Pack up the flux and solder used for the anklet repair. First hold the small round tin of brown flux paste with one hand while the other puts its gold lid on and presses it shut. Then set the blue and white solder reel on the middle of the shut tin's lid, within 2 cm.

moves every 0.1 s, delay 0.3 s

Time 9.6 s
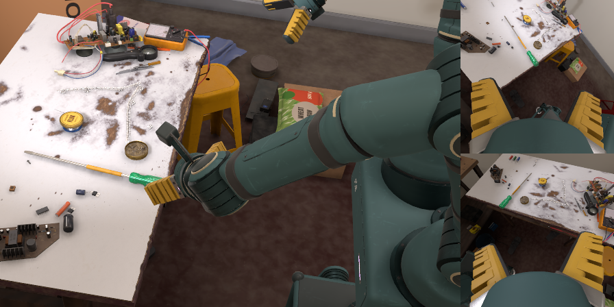C544 R543667532428567481466490594087e618573499 L498666408475566571580473553087e568576352

hold
R500503500 L500503500
R500509500e500509500 L500509500e500509500
R500518500e500518500 L500518500e500518500
R500524500e499523501 L500524500e499523500
R500525500e498523502 L500525500e497523500
R500524500e499522502 L500524500e498522500
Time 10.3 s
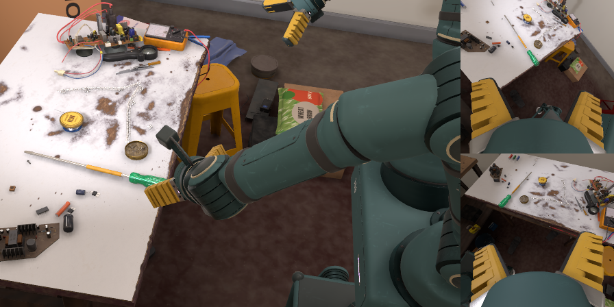C544 R543669532428567481466490594087e618574499 L498669408475566571580473553087e567577352

R500521500e500521500 L500521500e500520500
R500518500e501520498 L500518500e502520500
R500511499e503516496 L500511500e505516499
R500504500
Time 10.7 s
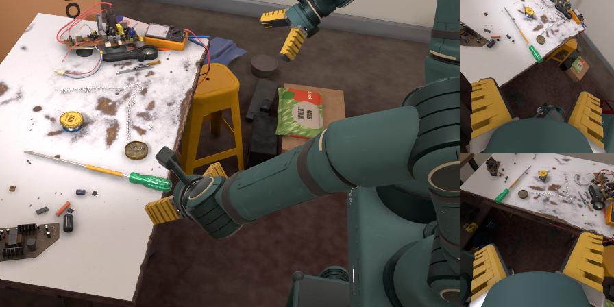C544 R543679532428567481466490594087e617584500 L498679409475566571580473553087e566587352

hold
hold
hold
hold
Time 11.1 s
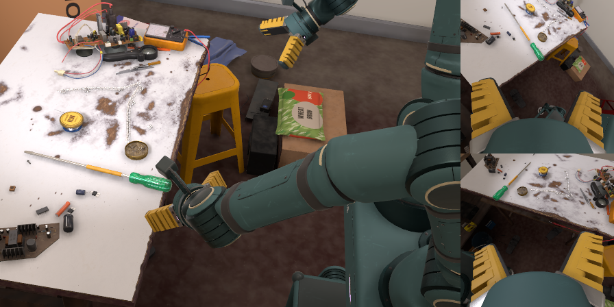C544 R543684532428566481466490594087e618590499 L498683408475566571580473553087e568593351

R488504493500501498483 L498504506503504501460
R475509485500502496500 L495509513506508502460
R463513479500504493500 L491513518509511503460
R457514475500505492500 L490514522511513503500
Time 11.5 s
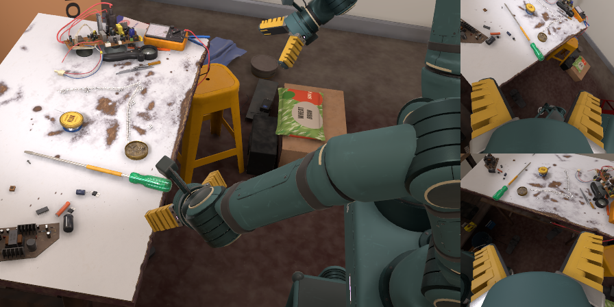C544 R543684532428567481466490594087e618590499 L498684409475565572581473553087e567593352

R455514474500504492500 L491514523512514504500
R454515473500504492500 L491515524512514504460
R455515474500505493500 L490515523511514504460
R455514473500505493500 L491514523512514504461
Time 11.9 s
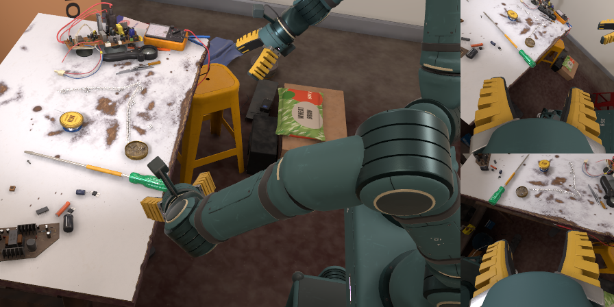C544 R527690522434574485471494595071e612592501 L495689417486554583590471534065e556599353

R455514474500504492500e454509491 L491515523512514503500
R454514473500504492500e451510482 L491515523512514503500
R455515474499505493500e448511472 L491515523511514504500
R455517474499505493500e446513465 L491515523511514504500
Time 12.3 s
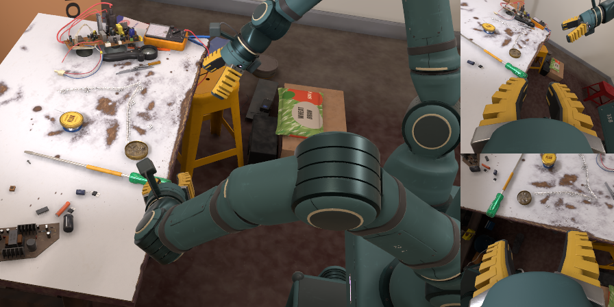C544 R507696510442581489476497597071e596596502 L490695427502538592596474509018e542612357

R457522478500505493500e449518468 L490514523512514504500
R460528481500504494500e452524473 L491515524512514503500
R465533486 L491515524511514503500
R471535489500501498500 L491515524511514504500
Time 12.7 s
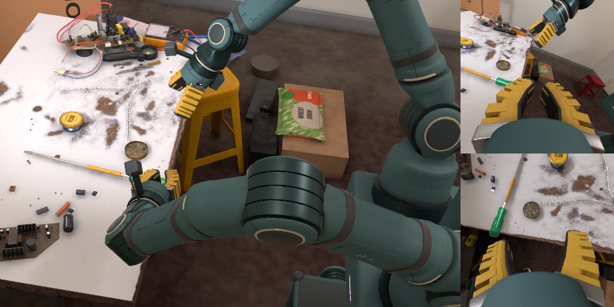C544 R488703498451587491482500598071e574601491 L486702437520523595597480484012e529627362

R478533494 L491515524512515504500
R484527497 L491515523512514504500
R493515500 L493511518509511503500
L496508515507508502500
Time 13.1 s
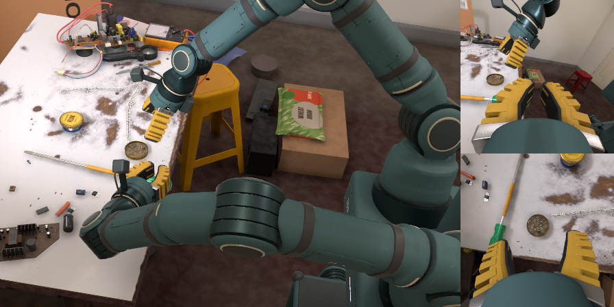C544 R474717492456590493485500599071e555612482 L482708447540509591592490461012e521647370

L497504507504504501500
R500500500 L499502503
hold
L500500500
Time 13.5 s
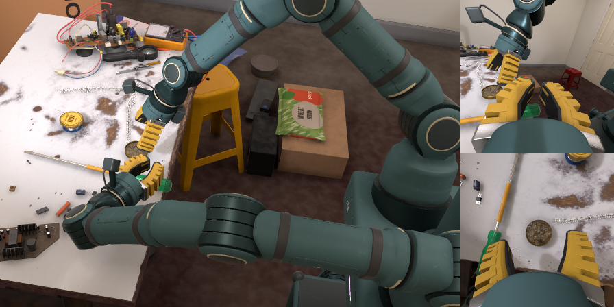C544 R471723491456589493485500599071e550618482 L479713454553501585585500447012e518667381

R499501500
R493509500500501500500
R487518499
R487523499
R490522500501500500500
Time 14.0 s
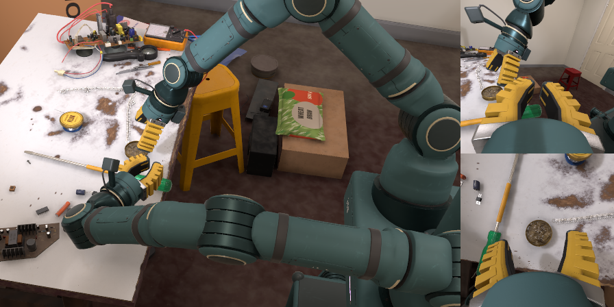C544 R471723491456589493485500599071e550618482 L479713454554500584584500446012e518669382

R494518500
R498515500
R500510500
hold
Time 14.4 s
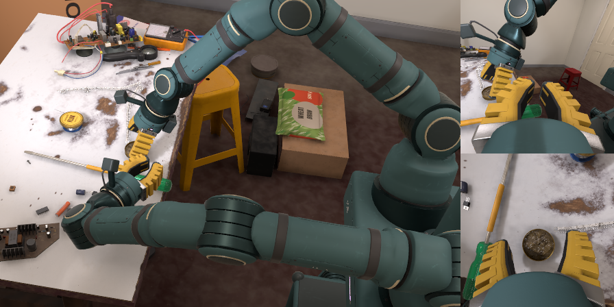C544 R466731491456590494486500599071e544626481 L479713454554500584584500446012e518669382

hold
R500500500500500500477
R500500500
hold
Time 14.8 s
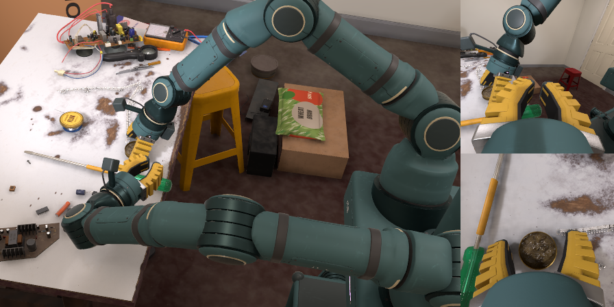C544 R465736491456590494486499599071e543629482 L479713454554500584584500446012e518669382

hold
hold
hold
hold
hold
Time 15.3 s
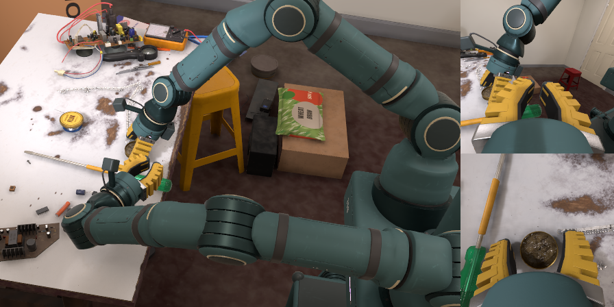C544 R466735490456590494485500599059e543629482 L479713454554500584584500446012e518669382

R499489501500500500495 L501501508
R499473501 L502501516
R500458500 L503500519
R501450500 L503500515500499500500
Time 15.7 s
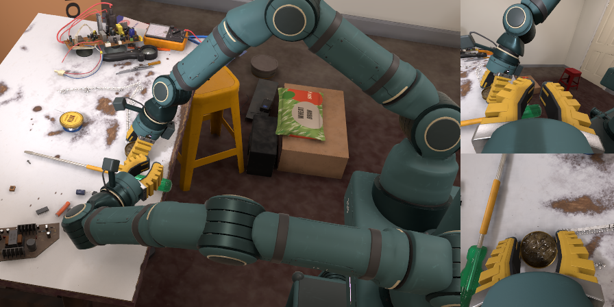C544 R466735491456590494486500599052e543629482 L479713454554500584584500446012e518669382

R500447498500499500500 L502500509
R501448495500497499500
R504456487500491499500 L500500500
R507465480500486500500
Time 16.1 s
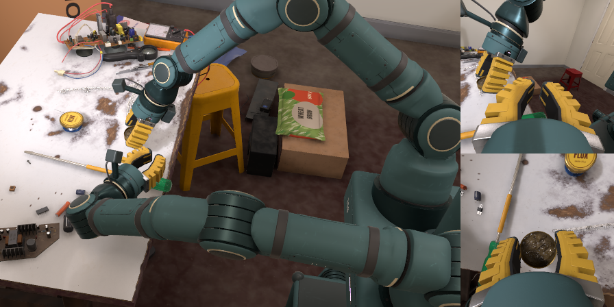C544 R465719491455589494486500599051e548619478 L480713461553500585585500447012e518670386

R509481476500483500500
R509493474500482500500
R509500473500482500500
R509501474500481500500
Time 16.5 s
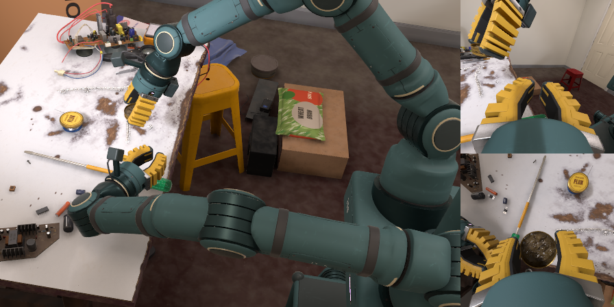C544 R467700486457589488474500597050e556609475 L480713462553500585585500447012e518670386

R510501474500481500500
R510502475500482499500
R509502474500482499500e501500506
R509501474499482500500e501501506
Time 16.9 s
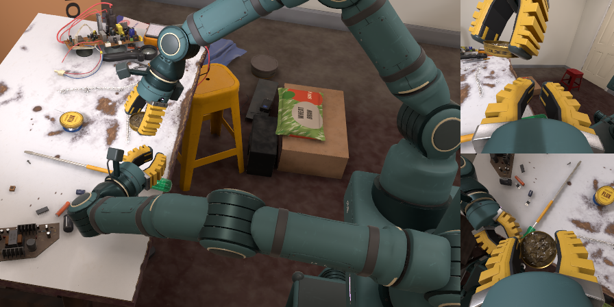C544 R472699474461589478448499586050e559606476 L480713462553500585585500447012e518670386

R508501479499485500500e500501503
R506502484500489500500
R502506492500494500500
R501511497
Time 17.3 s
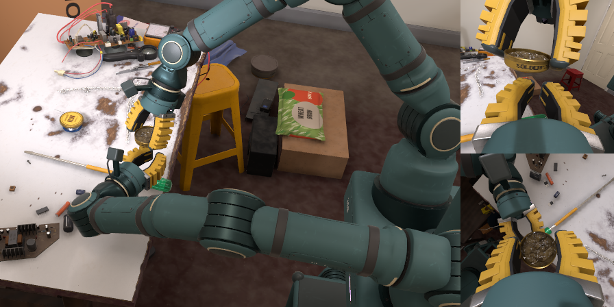C544 R476699464469590468428500569050e560606478 L480713462553500585585500447012e518670386

R500512500
R500510500
R500507500
R500505501
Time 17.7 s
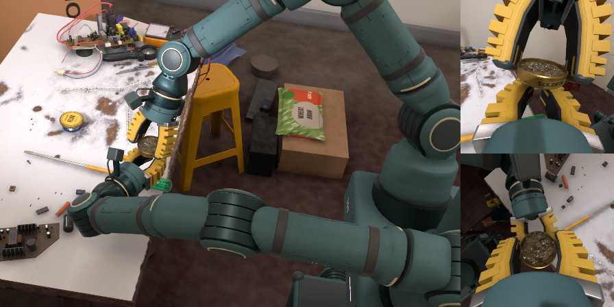C544 R478702459473590465421500561050e559608479 L480713462553500585585500447012e518670386

hold
L500499500500500500497
hold
hold
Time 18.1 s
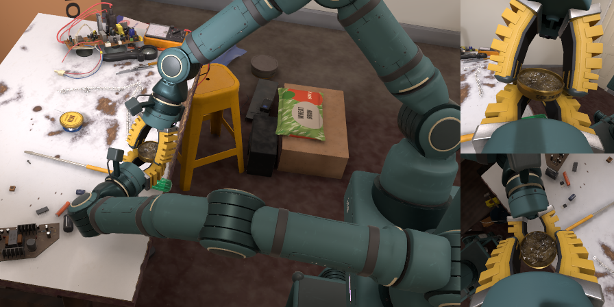C544 R478705459473590465421500561050e557609479 L480713462553500585585500447012e518670386

hold
hold
hold
hold
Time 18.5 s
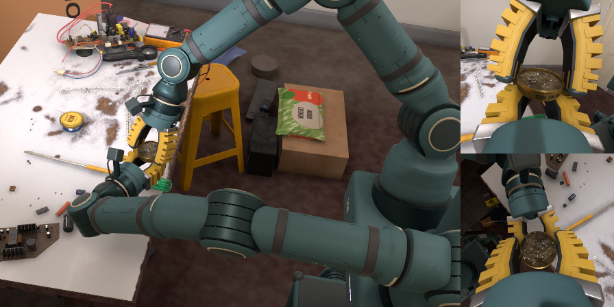C544 R478705459473590465421500561050e557609479 L480713462553500585585500447010e518670386

hold
hold
hold
R500502500500500500515
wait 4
L500500500
R501493502
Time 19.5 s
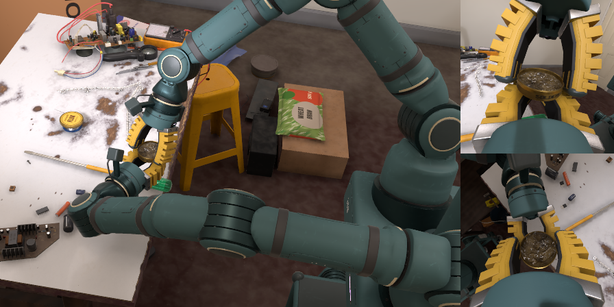C544 R478705459473589465421500561050e557609479 L480713462553500585585500447010e518670386

R503481505
R501475514500500500513
R496479528
R486489539500503500500
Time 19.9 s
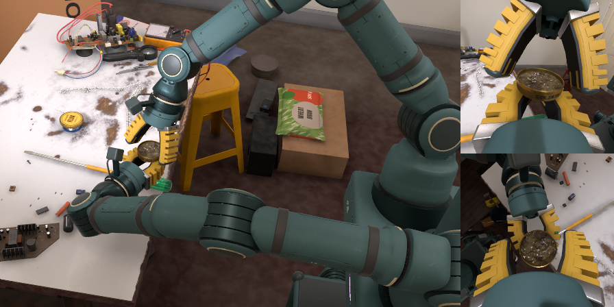C544 R478704460473590465421500561067e558609479 L480713462553500585585500447010e518670386

R479499542500508501500
R476505535499512501500
R476506528499515502500
R477507522499517503500
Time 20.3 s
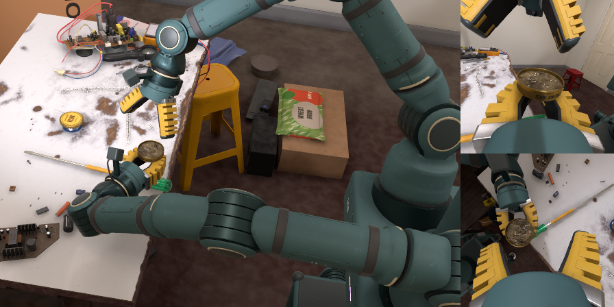C544 R474696472471589466423500563080e560607482 L480713462553500585585500447010e518670386

R478508519500518503500
R477508518500519503500
R477508518499518503500
R478508518499517503500
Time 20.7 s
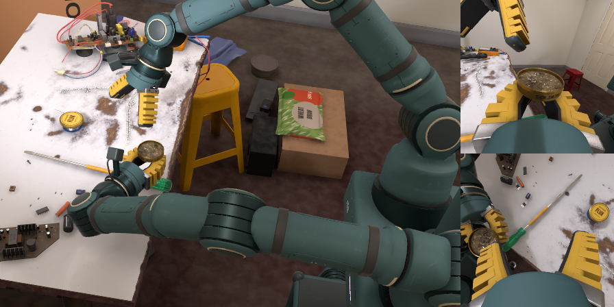C544 R464699484462588472439499579080e555613484 L480713462553500585585500447010e518670386

R477508519500518503500
R477507518500518502500
R478507518500518502500
R478507519500518503500
